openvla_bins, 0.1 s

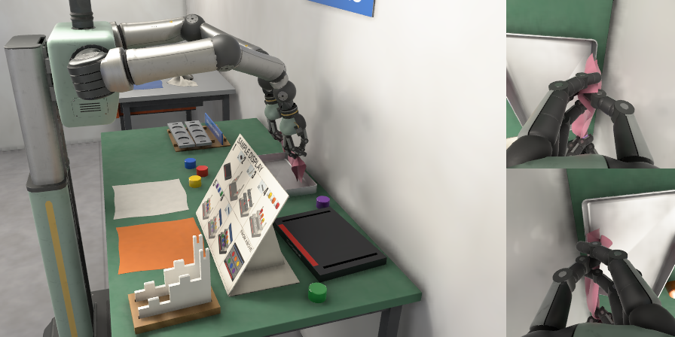R 163 -59 1683, 25 84 48, -92 36 -14, 0, tips 0 7 140, 23 -11 141, 0 20 149, -23 -10 141. L 116 -126 1819, 26 83 49, 92 -37 13, 0, tips 0 -3 140, 23 6 142, 0 -17 149, -23 4 143. Base. Camera 1617, 1 -90 -43

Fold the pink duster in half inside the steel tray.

126 132 129 128 128 128 0 128 128 128 128 128 128 128 128 128 128 128 128 126 131 129 128 128 128 0 128 128 128 128 128 128 128 128 128 128 128 128 128 128 128
